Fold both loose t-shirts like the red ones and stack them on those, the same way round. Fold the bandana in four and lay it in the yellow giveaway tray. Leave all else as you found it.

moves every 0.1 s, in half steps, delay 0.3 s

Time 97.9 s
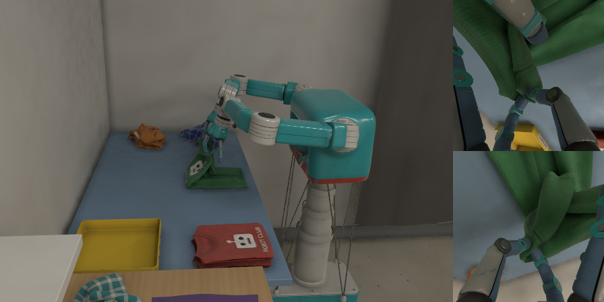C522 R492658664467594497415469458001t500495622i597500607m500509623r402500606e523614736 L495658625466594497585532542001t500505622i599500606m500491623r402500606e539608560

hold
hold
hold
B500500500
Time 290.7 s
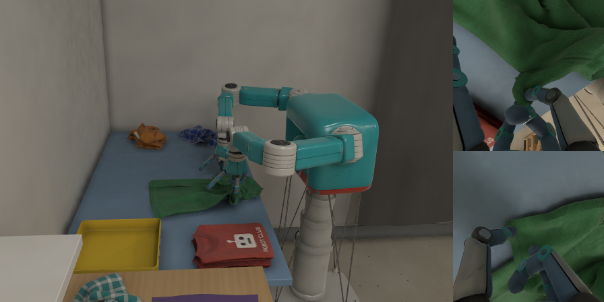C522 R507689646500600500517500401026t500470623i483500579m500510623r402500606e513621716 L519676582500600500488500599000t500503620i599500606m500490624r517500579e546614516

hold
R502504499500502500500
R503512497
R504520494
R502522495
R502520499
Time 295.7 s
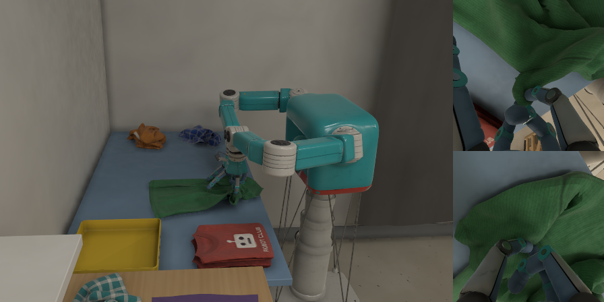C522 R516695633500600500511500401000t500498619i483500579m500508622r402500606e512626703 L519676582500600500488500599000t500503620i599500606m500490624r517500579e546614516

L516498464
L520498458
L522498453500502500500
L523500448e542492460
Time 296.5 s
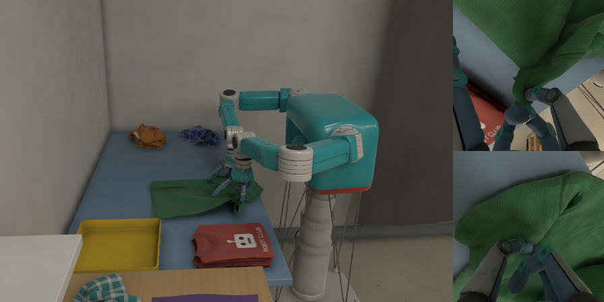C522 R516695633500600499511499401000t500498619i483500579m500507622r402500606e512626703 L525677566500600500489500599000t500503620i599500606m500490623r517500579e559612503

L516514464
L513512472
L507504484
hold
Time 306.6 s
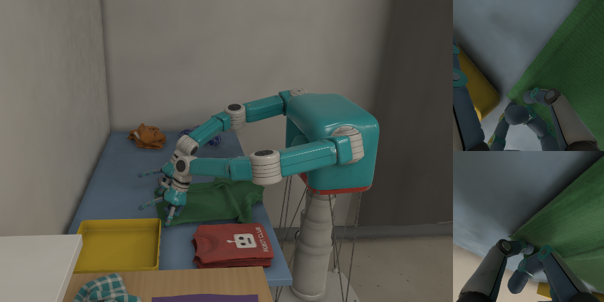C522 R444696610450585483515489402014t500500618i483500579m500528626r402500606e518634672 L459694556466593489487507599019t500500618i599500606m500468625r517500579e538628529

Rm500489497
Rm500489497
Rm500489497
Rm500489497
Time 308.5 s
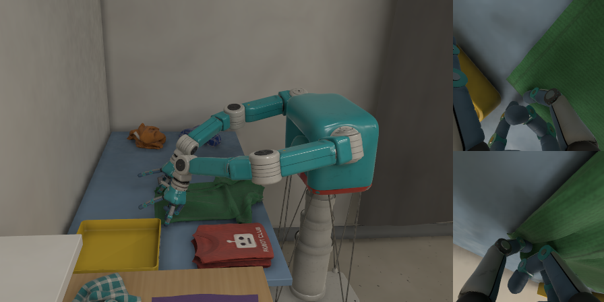C522 R444695611450585483514489402002t500497619i483500579m500513624r402500606e517634673 L458692556466594490487506599015t500500618i599500606m500472625r517500579e539627528

Rm500488494
hold
hold
hold
Rt500502499m500488494
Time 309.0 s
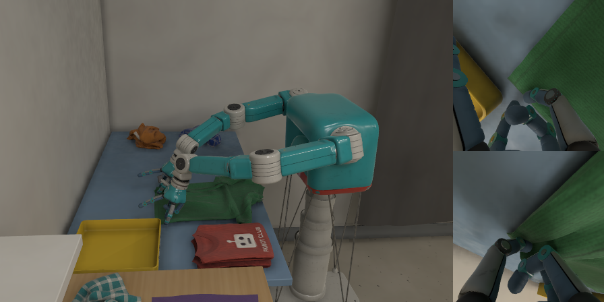C522 R444695611450585483514489402002t500497620i483500579m500513624r402500606e517634673 L458692556466594490487506599014t500500618i599500606m500472625r517500579e539627528

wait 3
Lt500512502m500496498
hold
Lt500512502
Lt500512501m500498499
Lt500512500
Lt500512500
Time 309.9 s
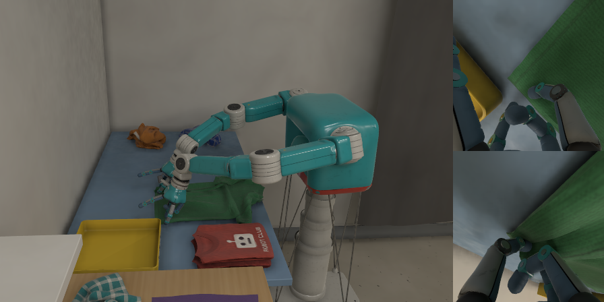C522 R444695611450585483514489402002t500497620i483500579m500513624r402500606e517634673 L458692556466594490487506599027t500510619i599500606m500470624r517500579e539627528

hold
hold
Lt500504502
Lt500506503
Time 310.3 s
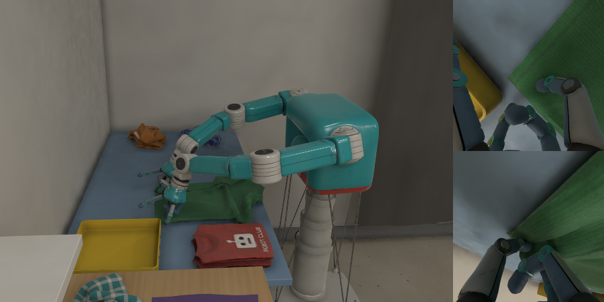C522 R444695611450585483514489402002t500497620i483500579m500513624r402500606e517634673 L458692556466594490487506599042t500524620i599500606m500469623r517500579e539627528

hold
hold
R503490501502500499500 L498496501502498499500
R503482503504500499500 L495494504504494500500
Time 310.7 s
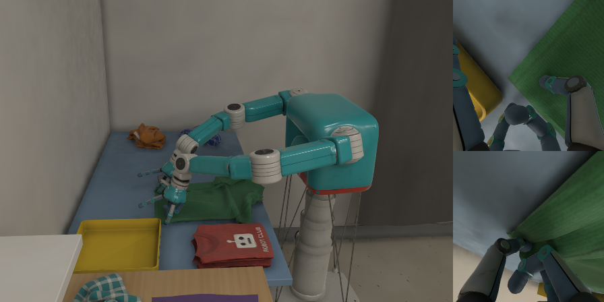C522 R444695611450585483514489402002t500497620i483500579m500513624r402500606e517634673 L458692556466594490487506599048t500530622i599500606m500469623r517500579e539627528

R504476505504502500500 L494494507506490500500
R505472507506502500500 L491494505506488500500
R505470507507502502500 L492492507508488499500
R503468507507502502500 L490492508508488499500
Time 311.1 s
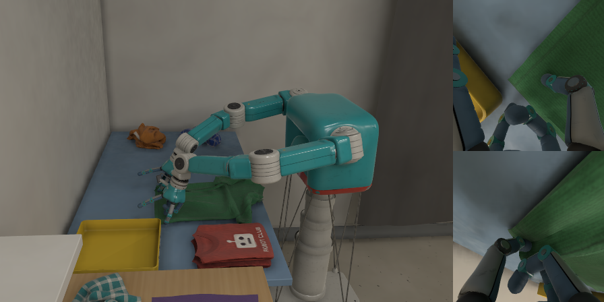C522 R444693611450585485514491401002t500496620i483500579m500512624r402500606e517632673 L457692557467594491483503599050t500531623i599500606m500469623r517500579e538627529

R504470511507502502500 L490492508508488499500
R506472510505502502500 L491492505508488499500
R505476509505502502500 L493494505506490500500
R505482507505502502500e498482501 L495494504504494500500
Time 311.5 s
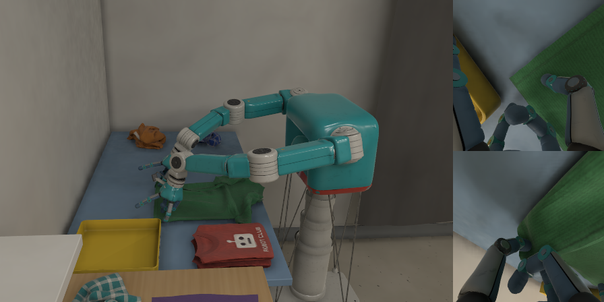C522 R444687613449586491512497401002t500496620i483500579m500512624r402500606e516628674 L455691558469595494474497597050t500531623i599500606m500469623r517500579e537628533

R503490503 L499496503503496501500
hold
R502496499
hold
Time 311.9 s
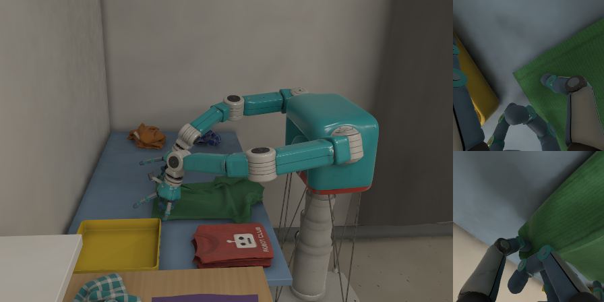C522 R445683615448585494511500401002t500496620i483500579m500512624r402500606e516625675 L454690559469595496469494595050t500531623i599500606m500469623r517500579e536628534

L502496499
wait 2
L493496509498510501500
L484498519494518502500
L482498524493522503500
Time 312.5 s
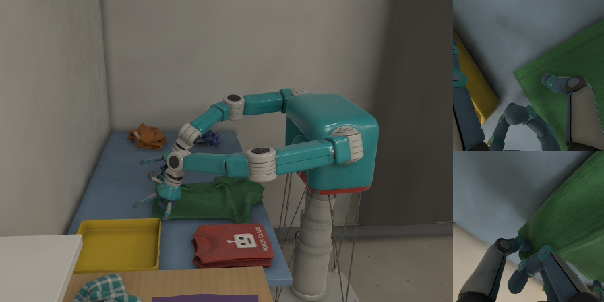C522 R445683615448585494511500401002t500496620i483500579m500512624r402500606e516624675 L454690559469595496469494595050t500531623i599500606m500469623r517500579e536628534

L480498521491522504500
L485500517493518503500
L490504513496512501500
L496514506
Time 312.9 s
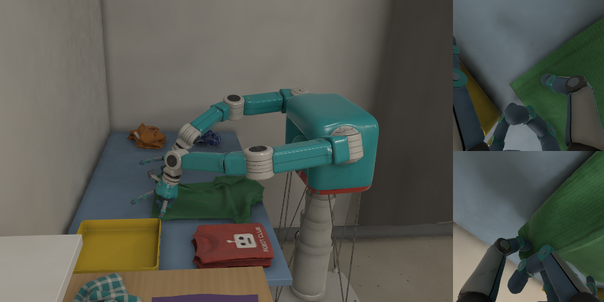C522 R445683615448585494511500401002t500496620i483500579m500512624r402500606e516624675 L450691563467594496483498599050t500531623i599500606m500469623r517500579e534629540

L501522502
L502516499
hold
hold
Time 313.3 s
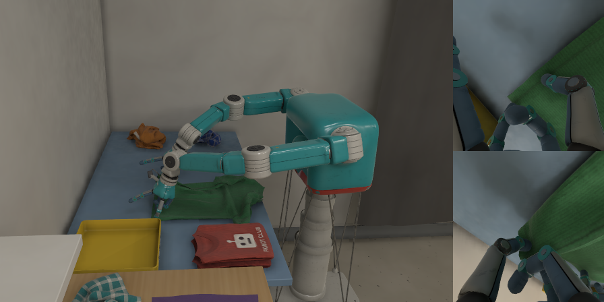C522 R445683615448585494511500401002t500496620i483500579m500512624r402500606e516624675 L448693565466594496489500599050t500532623i599500606m500469623r517500579e533630544

hold
Lt500489502m500507502
Lt500490503
Lt500490502
Lt500485499m500507501
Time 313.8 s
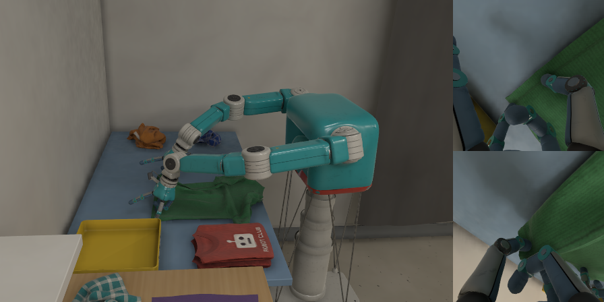C522 R445683615448585494511500401002t500496620i483500579m500512624r402500606e516624675 L448694565466594497489500599049t500531623i599500606m500469623r517500579e533631544

Lt500483497m500508500
Lt500483495m500509499
Lm500510498
Lm500510498
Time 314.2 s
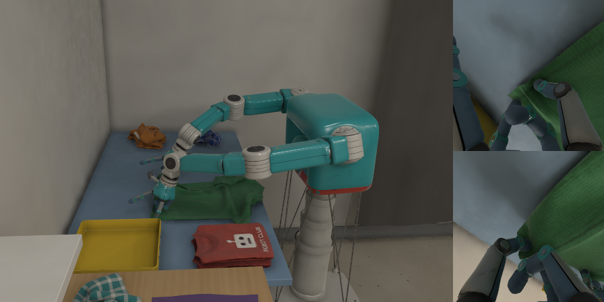C522 R445683615448585494511500401003t500496620i483500579m500512624r402500606e516624675 L448694565466594497489499599022t500513625i599500606m500478625r517500579e533631544

Lm500510497
Lt500496497m500510497
Lt500495496m500510496
Lm500509497
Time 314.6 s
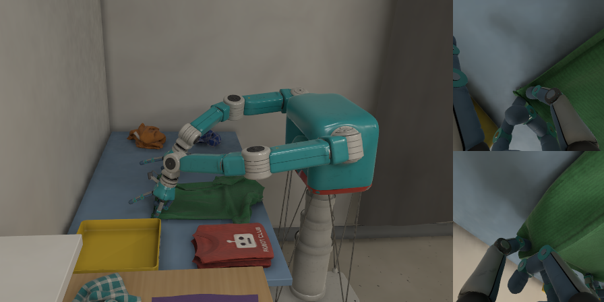C522 R445683614448585494511500401003t500496620i483500579m500512624r402500606e516624675 L448694565466594496489500599005t500505622i599500606m500487623r517500579e533631544

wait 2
R504484509 L506486500499500503500
R508470514501500502500 L507466502500500504500
R512460519 L510448503498500507500
R517456521501500502500 L513440506498500507500
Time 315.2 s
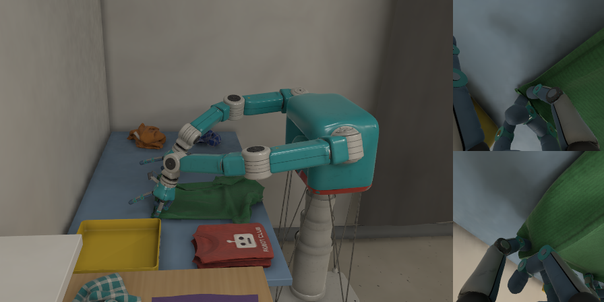C522 R445682615448585494511500401003t500496620i483500579m500512624r402500606e515624676 L448693565465594496489500599002t500506622i599500606m500490623r517500579e534630543

R521450522499500503500 L518438508499500509500
R528448523499500503500 L523434510499500509500
R538444526501500502500 L534430515499500509500
R542442526501500504500 L542426520498500511500
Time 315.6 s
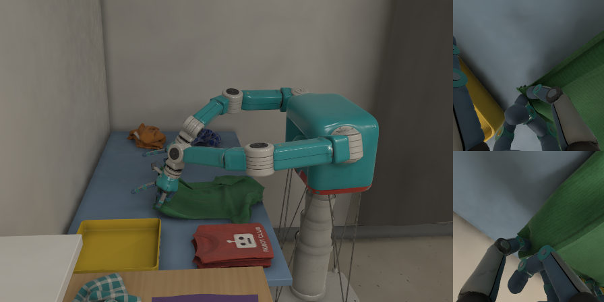C522 R448674619446584494511500401003t500496620i483500579m500512624r402500606e513617684 L450682567460592496489500599002t500506621i599500606m500491624r517500579e535623536

R547442527500500504500 L550426523498498511500
R551442527500500504500e504452543 L557428525500498511500
R551444527500500504500 L560430528500500511500
R551444527500500504500 L562432527497500510500
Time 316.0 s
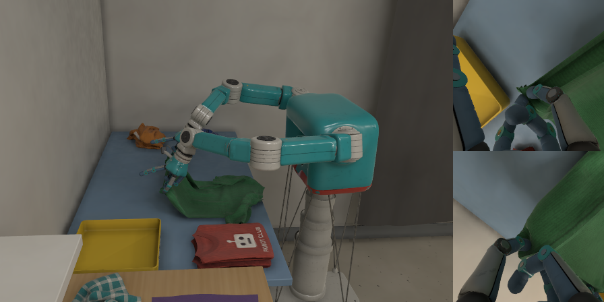C522 R457662624444583493512500401003t500496620i483500579m500512624r402500606e512609695 L459667571453588495489500599002t500506622i599500606m500491624r517500579e539614528

R552450529500500504500 L560436528497500510500
R552454529500500504500 L559440531498500511500
R551458525500500504500 L558448527500500511500
R550462523500500504500 L555452526499498509500
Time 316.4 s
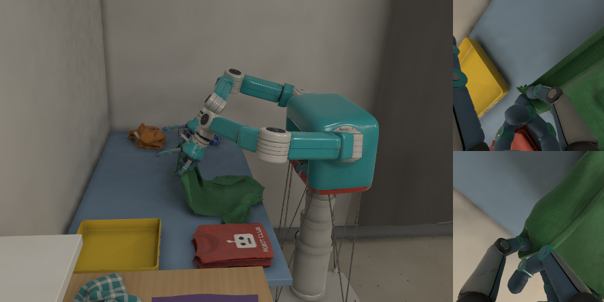C522 R466652629441581493512500401003t500496620i483500579m500512624r402500606e514602702 L470654576447584494489500599002t500506621i599500606m500491624r517500579e542607523

R547466522500500506500 L553458525498500507500
R540470521 L547462522498500507500
R534476517501502504500 L541470518498500507500
R531480514 L534476517498500507500
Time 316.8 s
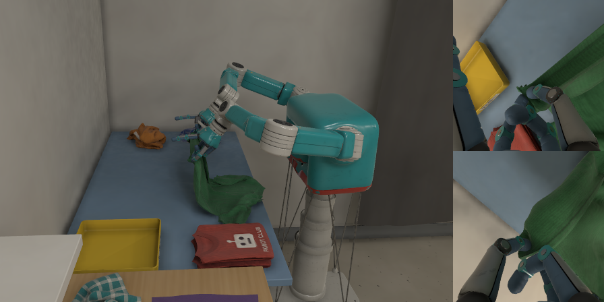C522 R478643635438578492512500401003t500496620i483500579m500512624r402500606e517594711 L483643583440579493489500599002t500506621i599500606m500491624r517500579e546599521

R518486508499500503500 L521486509
L508492503
hold
hold
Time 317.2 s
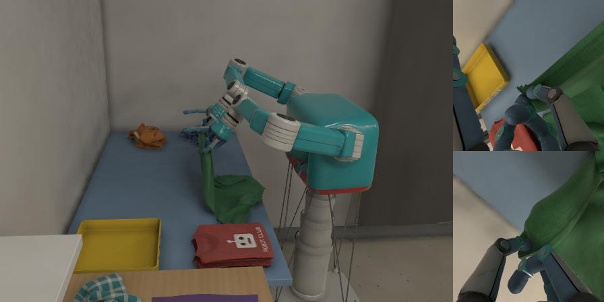C522 R484639638436576493511500401003t500496620i483500579m500512624r402500606e518592714 L490638586436576493489500599002t500506621i599500606m500491624r517500579e546596522

R503498501
hold
hold
R503492501 L503494501
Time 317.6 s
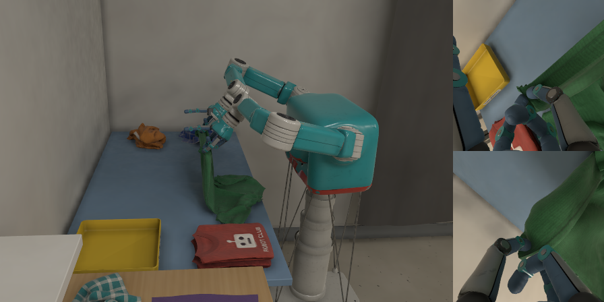C522 R484639638436576493511500401003t500496620i483500579m500512624r402500606e518592714 L490638586436577493489500599002t500506621i599500606m500491624r517500579e546596522

R503482501e500494500 L503484501e500494500
R503472501e498488501 L504472500e499486498
R503464501e498482501 L504464499e499478498
R502456499e498476501 L502456499e502470499
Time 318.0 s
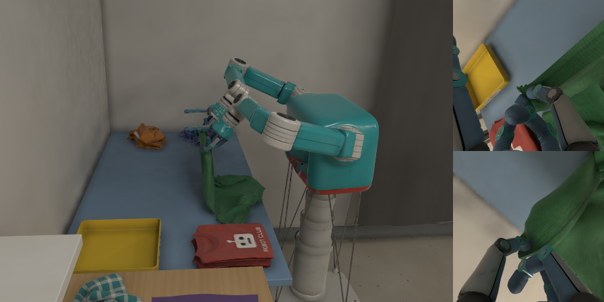C522 R484638638436576493511500401003t500496620i483500579m500512624r402500606e518591714 L490637586436577493489500599002t500506621i599500606m500491624r517500579e546596522

R503450501e500472500 L502450499e503468501
R503448501e500470500 L502448499e503466501
R503450501e500470500 L502452499e503464501
R500454500e500468500 L503454501e503464501
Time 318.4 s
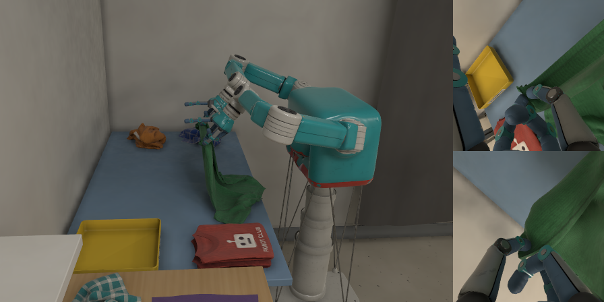C522 R484630638436576493511500401003t500496620i483500579m500512624r402500606e518587714 L490629586436577493489500599002t500506621i599500606m500491624r517500579e547591522

R501462502e500470500 L503460501e500468500
R503456501e500466500 L502456499e500464500
R502452499e500464500 L502452499e502460499
R503452501e499464498 L503452501e503460501
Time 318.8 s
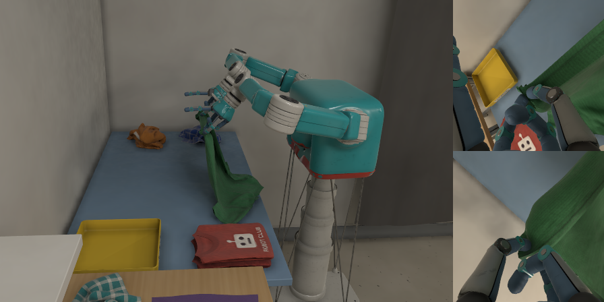C522 R484619638436576493511500401003t500496620i483500579m500512624r402500606e518579714 L490618586436577493489500599002t500506621i599500606m500491624r517500579e547582522

R503456501e500466500 L503456501e501462502
R503456501e500466500 L502456499e502464499
R502458499e499468498 L502458499e502464499
R502456499e499468498 L502456499e500464500
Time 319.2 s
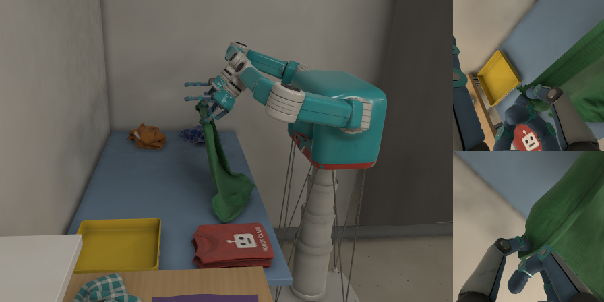C522 R484611638436576493511500401003t500496620i483500579m500512624r402500606e518573714 L490610586436577493489500599002t500506621i599500606m500491624r517500579e547575522

R501454502e500466500 L502456499e500462500
R501454502e500464500 L502456499e500462500
R503456501e500466500 L502456499e500462500
R503458501e499466498 L502456499e500464500
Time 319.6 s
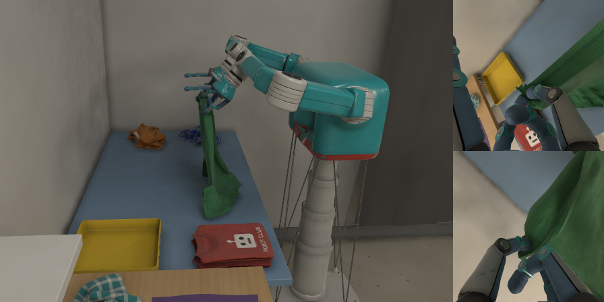C522 R484600638436576493512500401003t500496620i483500579m500512624r402500606e518564714 L490600586436577493489500599002t500506621i599500606m500491624r517500579e547565522

R503458501e499468498 L503456501e500464500
R503458501e499470498 L503458501e500466500
R503460501e499472498 L503460501e500468500
R502464499e497474499 L502464499e500470500
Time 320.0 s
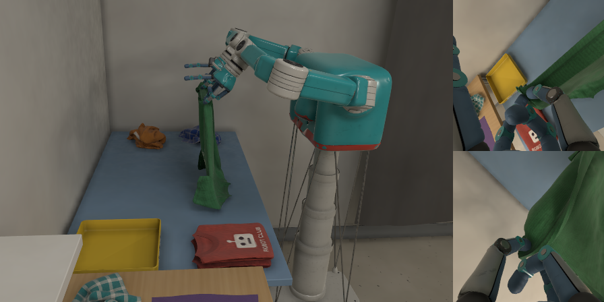C522 R484593638436576493511500401003t500496620i483500579m500512624r402500606e518558714 L490592586436577493489500599002t500506621i599500606m500491624r517500579e547559522

R502462499e497472499 L502462499e499468498
R503460501e497472499 L503462501e497468499
R503466501e497474499 L503466501e497470499
R503476501e497486499 L502476499e499480498
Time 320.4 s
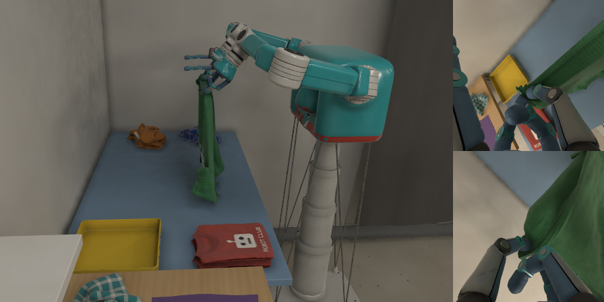C522 R484585638436576493511500401003t500496620i483500579m500512624r402500606e518552714 L490584586436577493489500599002t500506621i599500606m500491624r517500579e547551522

Re497502499 L502488499
hold
hold
hold
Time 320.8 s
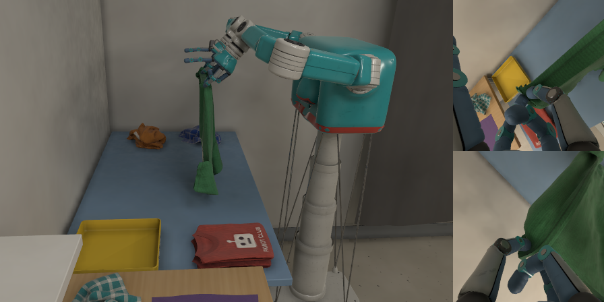C522 R484579638436576493512500401003t500496620i483500579m500512624r402500606e517547714 L490578586436577493489500599002t500506621i599500606m500491624r517500579e547545522

R503494501 L504494499
hold
hold
hold
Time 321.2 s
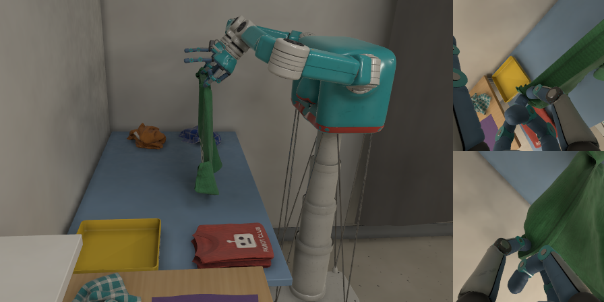C522 R484579638436576493512500401003t500496620i483500579m500512624r402500606e517548713 L490578586436577493489500599002t500506621i599500606m500491624r517500579e547545522

hold
hold
hold
hold
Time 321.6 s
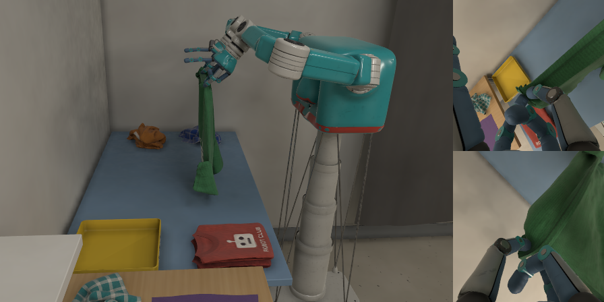C522 R484579638436576493512500401003t500496620i483500579m500512624r402500606e517548714 L490578586436577493489500599002t500506621i599500606m500491624r517500579e547545522

hold
hold
hold
hold
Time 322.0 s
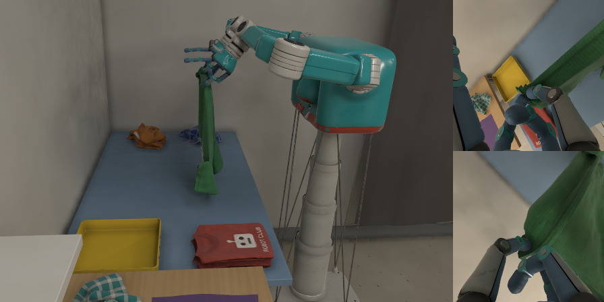C522 R484579638436576493511500401003t500496620i483500579m500512624r402500606e517547714 L490578586436577493489500599002t500506621i599500606m500491624r517500579e547545522

hold
hold
hold
R503496501
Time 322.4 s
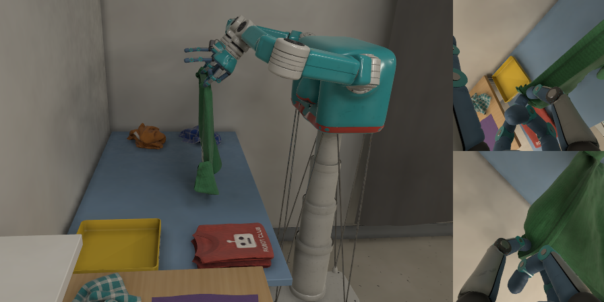C522 R484579638436576493511500401003t500496620i483500579m500512624r402500606e517547714 L490578586436577493489500599002t500506621i599500606m500491624r517500579e547545522

hold
hold
hold
hold
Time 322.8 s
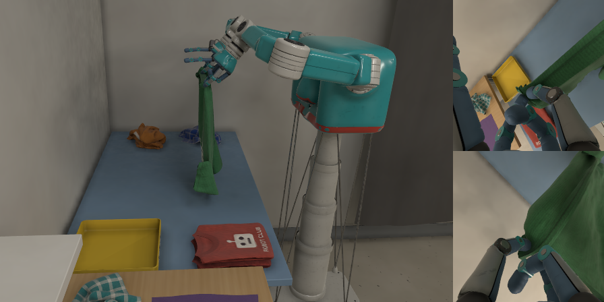C522 R484579638436576493512500401003t500496620i483500579m500512624r402500606e517547714 L490578586436577493489500599002t500506621i599500606m500491624r517500579e547545522

hold
B493500500
B481500500
B468500500
B456500500
B448500500
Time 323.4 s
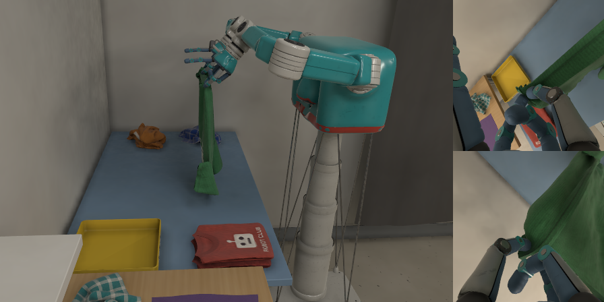C522 R486580638436577493511500401003t500496620i483500579m500512624r402500606e521547714 L492579586437577493489500599002t500506621i599500606m500491624r517500579e551545523

B442500500
B439500500
B441500500
B448500500
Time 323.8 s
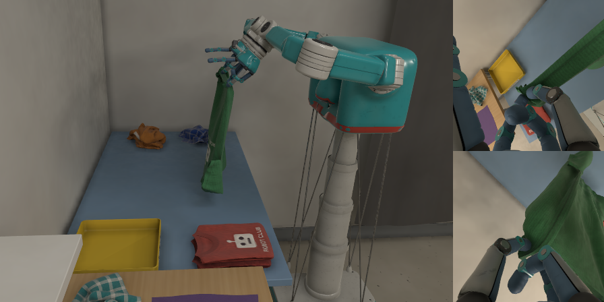C522 R509579641436576493511500401003t500496620i483500579m500512624r402500606e542547717 L515578590436577493489500599002t500506621i599500606m500491624r517500579e572545526

B456500500
B468500500
B482500500
hold
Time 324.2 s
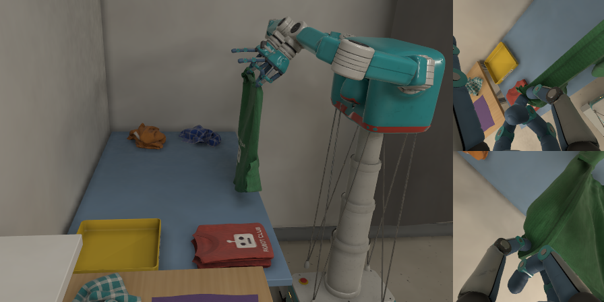C522 R533579645435576493512500401003t500496620i483500579m500512624r402500606e565547720 L538578593436576493489500599002t500506621i599500606m500491624r517500579e594545529

hold
hold
hold
hold
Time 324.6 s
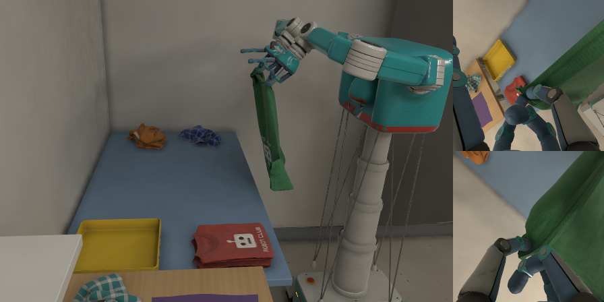C522 R536579645436576493511500401003t500496620i483500579m500512624r402500606e569547721 L542578593436577493489500599002t500506621i599500606m500491624r517500579e599545529

B500500500
hold
hold
hold
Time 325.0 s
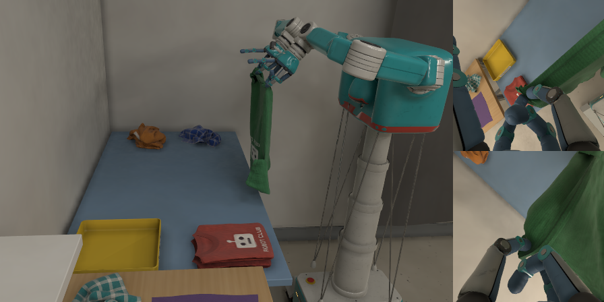C522 R536579645436576493511500401003t500496620i483500579m500512624r402500606e569547721 L542578593436577493489500599002t500506621i599500606m500491624r517500579e599545530

hold
hold
hold
hold
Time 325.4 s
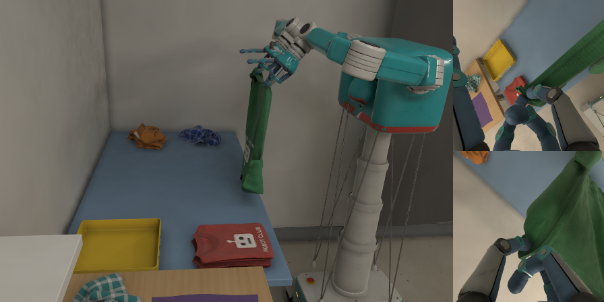C522 R536579645436576493511500401003t500496620i483500579m500512624r402500606e569547721 L542578593436577493489500599002t500506621i599500606m500491624r517500579e599545530

R509498490 L509498490
R518498480499500498500 L518498480499500498500
R525498471501500497500 L524498469501500497500
R527500466501500497500 L529498463501500497500
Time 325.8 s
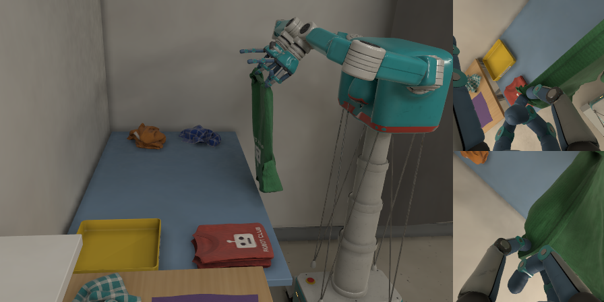C522 R536579645436576493511500401003t500496620i483500579m500512624r402500606e569547721 L542578593436577493489500599002t500506621i599500606m500491624r517500579e599545530

R530504461500500496500 L532502460501500497500
R531504458500500496500 L531504458500500496500
R531506458500500496500 L530506456500500496500
R529510459 L530508456500498496500
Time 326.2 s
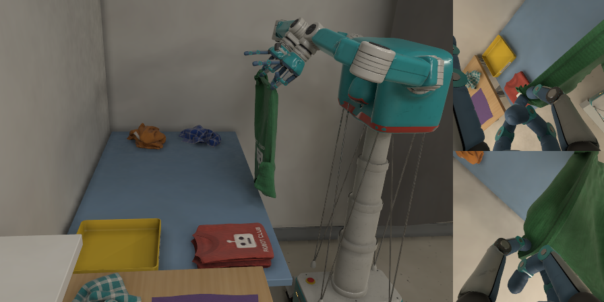C522 R542580637438578493512500401003t500496620i483500579m500512624r402500606e568547712 L548579585438578493489500599002t500506621i599500606m500491624r517500579e605545521

R527514459501500497500 L527512459500498496500
R523514465501500497500 L522514463
R519514471500500496500 L520514469501500497500
R515510479 L515512477
